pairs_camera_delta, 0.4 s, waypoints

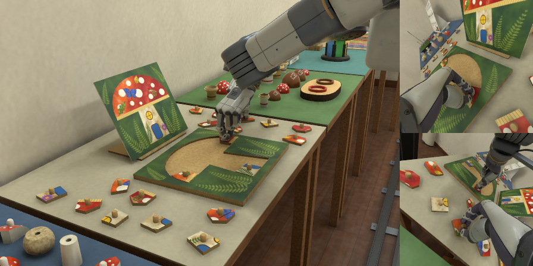R 149 -65 1353, 2 93 38, -34 36 -87, 9, tips 15 33 124, 24 58 126, 7 55 126, -10 40 66, -21 40 59. L 79 1 1176, 1 92 39, 75 -26 61, 3, tips 15 -35 124, 24 -51 126, 7 -56 126, -10 -41 61, -22 -40 55. Base. Camera 483, -2 -92 -38

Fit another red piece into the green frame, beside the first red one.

R: position x=+0 y=+0 z=+0 rotation rx=+0.2 ry=+0.5 rz=+0.1 grip=-9 thumb thumb_x=+0 thumb_y=+4 thumb_z=-1 index index_x=+0 index_y=-5 index_z=+0 middle middle_x=-1 middle_y=-5 middle_z=-1 ring ring_x=+0 ring_y=+1 ring_z=-1 little little_x=-1 little_y=+0 little_z=-1 | L: position x=+1 y=+0 z=+0 grip=-3 thumb thumb_x=+0 thumb_y=-5 thumb_z=-2 index index_x=-1 index_y=+1 index_z=-1 middle middle_x=+0 middle_y=+4 middle_z=-2 ring ring_x=+0 ring_y=+1 ring_z=+1 little little_x=+0 little_y=+0 little_z=+0 | base forward=+0 left=+0 turn_left=+0.0
